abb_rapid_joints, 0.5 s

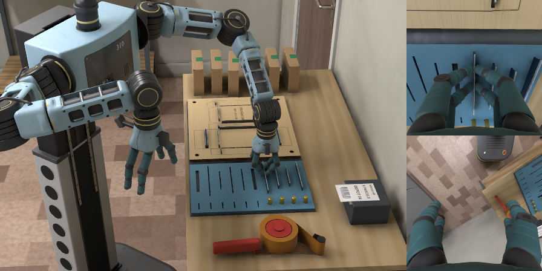R joints 118 60 -102 109 -73 98 138, 437 -255 1168, 0 0 -100, 0 100 0, 112, tips 19 -66 131, 19 66 131, -19 66 131, -19 -66 131. L joints 77 50 -111 88 -99 59 76, 470 279 830, 0 0 -100, 83 56 0, 0, tips 19 8 131, 19 -7 131, -19 -7 131, -19 8 131. Torso joints 781. Base. Camera 1151 -1137 2056, -44 69 -57, 85 53 -2
T_ROB_R: MoveAbsJ [118.0,60.3,-101.5,108.6,-72.9,97.9,138.1], vmax, fine, tool0;
T_ROB_R: g_MoveTo 111.7;
T_ROB_R: Set_thumb [18.6,-65.8,131.2];
T_ROB_R: Set_index [18.6,65.7,131.2];
T_ROB_R: Set_middle [-18.6,65.7,131.2];
T_ROB_R: Set_ring [-18.6,-65.7,131.2];
T_ROB_L: MoveAbsJ [76.5,50.1,-111.2,87.9,-99.0,58.5,76.2], vmax, fine, tool0;
T_ROB_L: g_MoveTo 0.0;
T_ROB_L: Set_thumb [18.6,7.6,131.2];
T_ROB_L: Set_index [18.6,-7.5,131.3];
T_ROB_L: Set_middle [-18.6,-7.4,131.5];
T_ROB_L: Set_ring [-18.6,7.9,131.0];
Set_torso [781.4];
Set_base [0.0,0.0,0.0];

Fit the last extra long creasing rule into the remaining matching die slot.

T_ROB_L: MoveAbsJ [78.5,51.9,-110.6,90.5,-98.6,60.7,76.0], vmax, fine, tool0;
T_ROB_L: g_MoveTo 0.4;
T_ROB_L: Set_thumb [18.6,-6.4,122.1];
T_ROB_L: Set_index [18.6,18.1,116.5];
T_ROB_L: Set_middle [-18.6,18.6,115.5];
T_ROB_L: Set_ring [-18.6,-17.1,116.0];
Set_base [0.0,-0.1,0.0];
